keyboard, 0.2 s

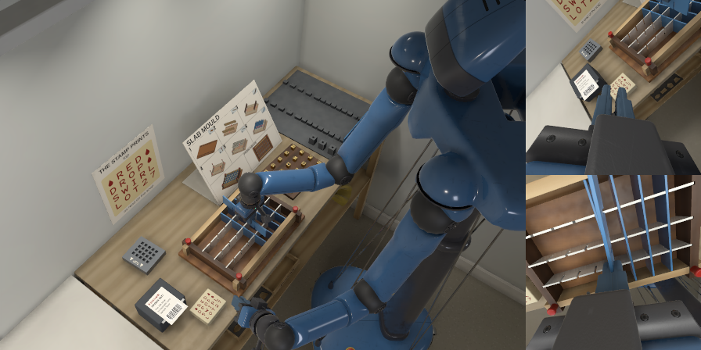R -23 1441 936, -1 100 9, 67 -6 74, 3. L -46 1329 584, -48 57 67, 83 55 12, 10. Base. Camera 1580, 1 79 62, 100 -2 0

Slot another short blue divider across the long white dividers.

R> a18 f10 s23 i2 q4 l1 x3
